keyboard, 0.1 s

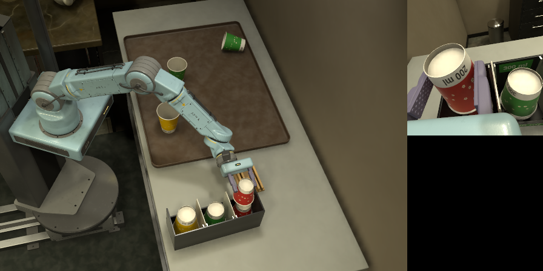R 177 1319 726, 31 14 -94, -95 1 -31, 55. Base. Camera 2335, 4 82 58, 100 -5 0

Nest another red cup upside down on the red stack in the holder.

> f19 s1 x1
